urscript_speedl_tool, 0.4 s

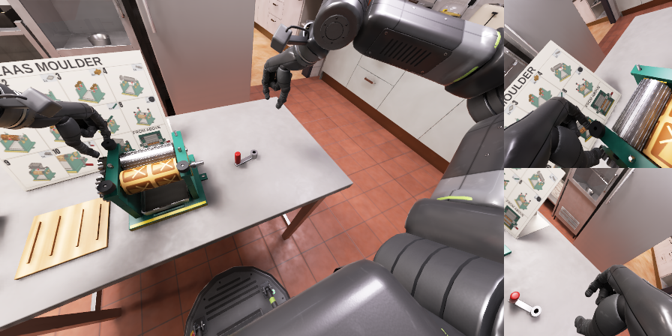R 74 255 430, 0 100 -1, -55 1 84, 21, tips 15 22 124, 15 72 125, 6 44 74, -10 40 66, -21 39 59. L -341 307 281, 0 100 0, -4 0 -100, 19, tips 15 -22 124, 15 -70 125, 7 -43 74, -10 -40 66, -21 -39 59. Base. Camera 1265, 5 80 60, 100 -6 0

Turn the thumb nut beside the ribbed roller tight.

speedl(in_tool([-0.002, -0.002, 0.000, 0.00, 0.00, 0.00]), a=5) # right
rq_move(200) # right
set_thumb([0.000, 0.000, 0.000]) # right
set_index([0.000, 0.000, 0.000]) # right
set_middle([0.000, 0.000, 0.000]) # right
set_ring([0.000, 0.000, 0.000]) # right
set_little([0.000, 0.000, 0.000]) # right
speedl(in_tool([0.063, -0.056, -0.001, 0.00, 0.01, 0.00]), a=5) # left
rq_move(206) # left
set_thumb([0.003, 0.002, 0.001]) # left
set_index([0.000, 0.000, 0.000]) # left
set_middle([0.000, 0.000, 0.000]) # left
set_ring([0.000, 0.000, 0.000]) # left
set_little([0.000, 0.000, 0.000]) # left
set_base([0.000, 0.000, 0.000])
